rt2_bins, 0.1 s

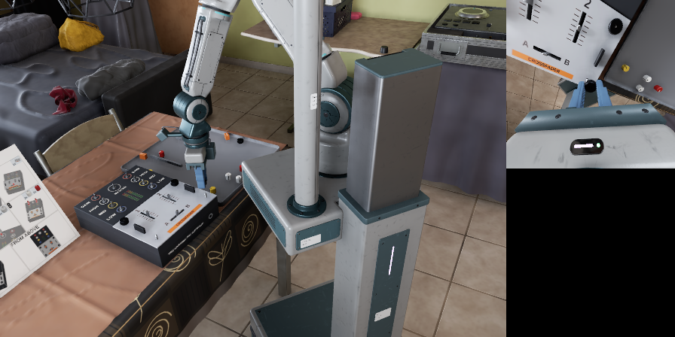R 209 321 128, 1 0 -100, 91 -41 1, 21. Base. Camera -800 528 842, 78 -28 -56, -37 -93 -6

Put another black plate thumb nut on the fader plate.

0 127 127 125 127 128 131 255 128 128 128
